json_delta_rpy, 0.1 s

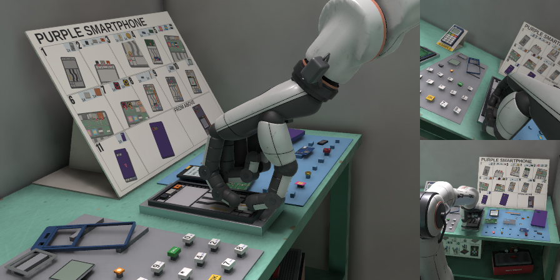R 563 66 788, 3 18 -98, 100 -4 2, 0, tips 24 50 155, 26 80 157, 9 63 96, -14 59 85, -30 57 77. Base. Camera 281 654 1098, 47 -83 -30, -88 -47 -5

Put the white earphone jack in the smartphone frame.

{"arm": {"position": {"x": -0.3, "y": -0.2, "z": -3.0}}}
